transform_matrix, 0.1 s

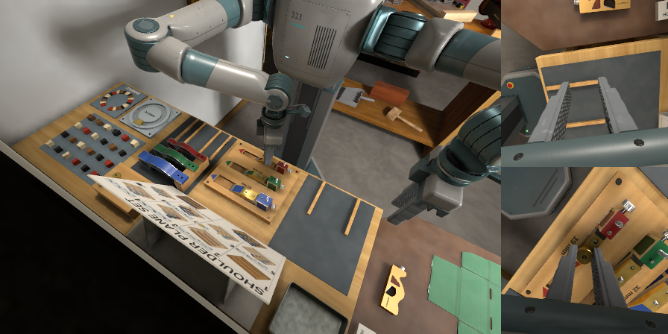R 432 38 55, 0 0 -100, 87 50 0, 21. L 492 407 169, 0 0 -100, 100 -2 0, 40. Base. Camera 870 210 649, -51 -28 -81, -51 86 3
right matrix: -0.498 0.867 -0.004 0.432 0.867 0.498 0.001 0.038 0.002 -0.003 -1.000 0.055; gripper: 0.021
left matrix: 0.017 1.000 0.000 0.492 1.000 -0.017 -0.004 0.407 -0.004 0.000 -1.000 0.169; gripper: 0.040
base: 0.000 0.000 0.000

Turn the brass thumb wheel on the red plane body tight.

right matrix: -0.493 0.870 0.001 0.433 0.870 0.493 -0.002 0.038 -0.003 0.000 -1.000 0.054; gripper: 0.000
left matrix: 0.018 1.000 0.000 0.492 1.000 -0.018 -0.002 0.407 -0.002 0.000 -1.000 0.169
